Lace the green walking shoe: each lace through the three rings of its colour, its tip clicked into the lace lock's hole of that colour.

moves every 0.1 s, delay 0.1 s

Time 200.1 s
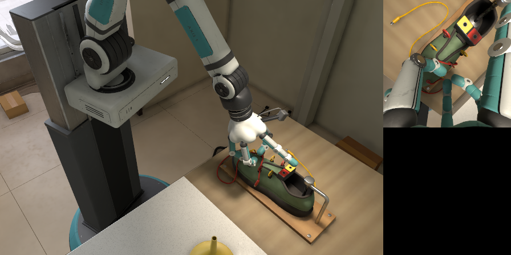C544 R542676405535592484419521445015t500484632i612464630m509512633r491513633l387463629e461541449

R498501496508507499500
R498501495511509499500
R498501495514510498500
R498502495514511498500
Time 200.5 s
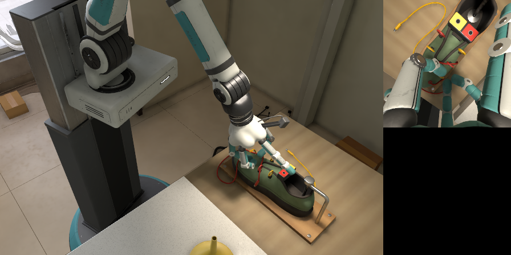C544 R541676404535593493414529458015t500484632i612464630m509512633r491513633l387463629e462542447

R498501494514511498500
R498502495515511498500
R498502495515511498500
R497502495514511498500
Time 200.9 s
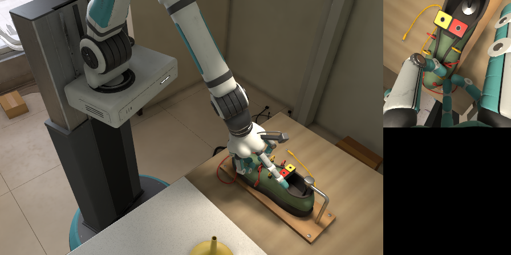C544 R541677402538592507410539480015t500484632i612464630m509512633r491513633l387463629e464544441

R497501494514510498500
R497501494514510498500
R497502494514511498500
R497502494515511498500
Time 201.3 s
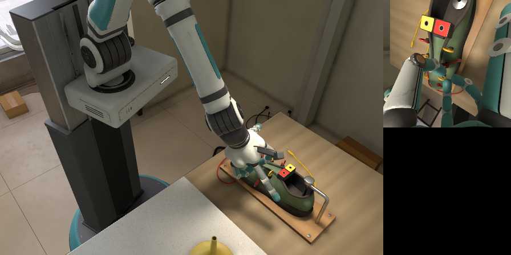C544 R541678400543588520410543504015t500484632i612464630m509513633r491513633l387463629e465546435

R498503495515511498500
R499503496514511498500
R500503496514511498500
R501504496515511498500
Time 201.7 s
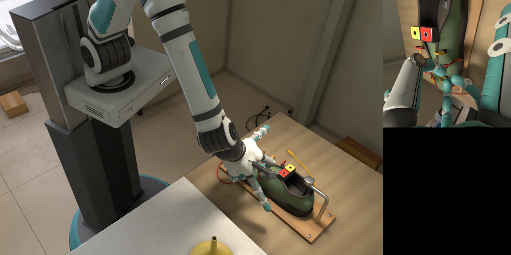C544 R541680398550581531414542528015t500484632i612464630m509513633r491513633l387463629e466550429

R501504496515511498500
R501504496514511498500
R501503497514510498500
R501503497513510498500
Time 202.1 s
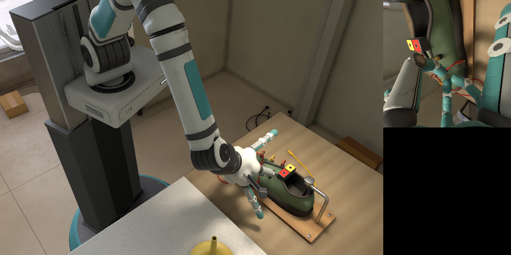C544 R542681397558571539422536551015t500484632i612464630m509513633r491513633l387463629e468554422

R500502498510508499500
R499501499506505499500
R499500500
hold
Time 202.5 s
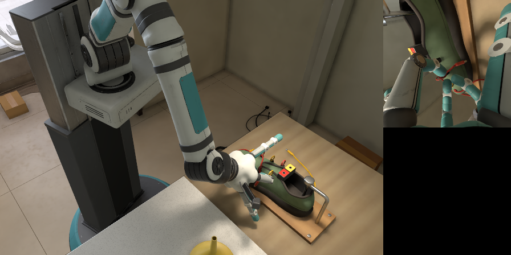C544 R542682396563565542428530563015t500484632i612464630m509513633r491513633l387463629e468558417

R499500501500500500500
hold
R499499500
hold
R500499500
R500499501
hold
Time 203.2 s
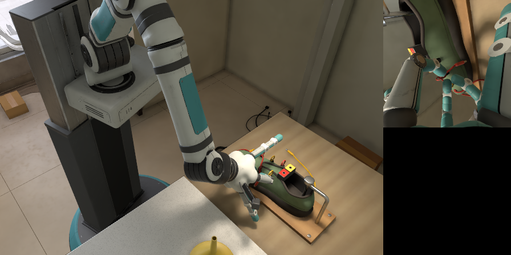C544 R542682396563565542428530563015t500484632i612464630m509513633r491513633l387463629e469558417

hold
hold
R500501500
R502505501
R503507502500499500500
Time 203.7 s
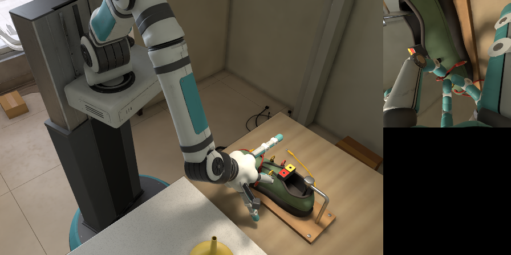C544 R543683396563565542428530563015t500484632i612464630m509513633r491513633l387463629e469558417

R504508502
R504506502
R503504502
R502502502
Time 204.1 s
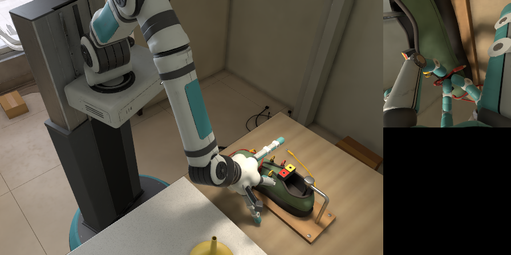C544 R545686397563565543427529562015t500484632i612464630m509513633r491513633l387463629e471561415

R502501503r499500500
R501500502r498500500
hold
Rr497500501
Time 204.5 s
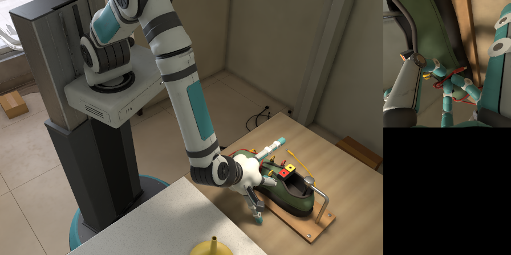C544 R546687397563565543427530562015t500484632i612464630m509513633r492513632l387463629e472561415

hold
Rr497500502
Rr496500502
hold
